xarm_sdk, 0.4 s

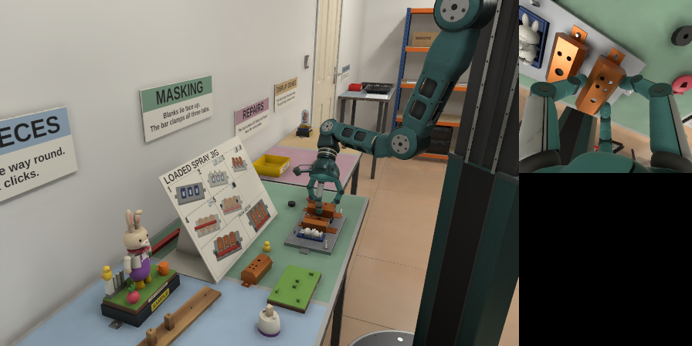R 270 -257 59, 1 2 -100, -64 -77 -3, 52, tips 0 -40 153, 27 16 151, -27 16 151. Base. Camera 803 759 601, -28 -89 -36, -96 30 0
arm.set_servo_cartesian([270.4, -257.4, 58.8, -178.4, 0.3, -39.5])
arm.set_gripper_position(297)
arm.move_thumb(0.0, -39.8, 152.7)
arm.move_index(27.1, 15.6, 151.0)
arm.move_middle(-27.1, 15.6, 150.9)
base.move(0.0, 0.0, 0.0)

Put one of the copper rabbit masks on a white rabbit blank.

arm.set_servo_cartesian([270.1, -256.7, 38.5, -178.3, 0.2, -39.5])
arm.set_gripper_position(210)
arm.move_thumb(0.0, -25.9, 149.4)
arm.move_index(18.2, 10.3, 147.8)
arm.move_middle(-18.3, 10.3, 147.7)
